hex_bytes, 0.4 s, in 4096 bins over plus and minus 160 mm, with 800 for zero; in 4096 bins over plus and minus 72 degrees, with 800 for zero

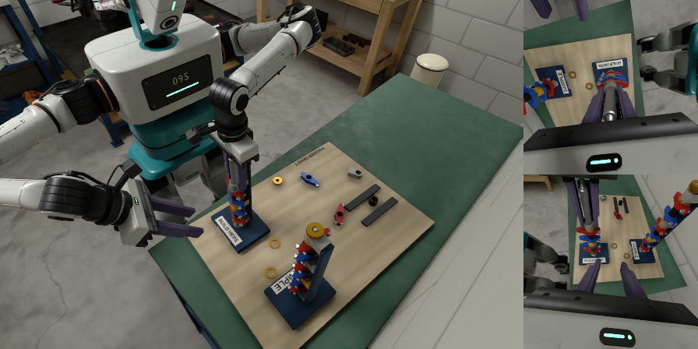R -151 586 360, 60 75 29, 44 0 -90, 47. L -60 608 493, 0 100 0, -62 1 79, 29. Base. Camera 835, 0 76 65, 100 -1 0

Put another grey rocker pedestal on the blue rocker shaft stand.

800800800800800800A1A800800800800800800AC1800800800
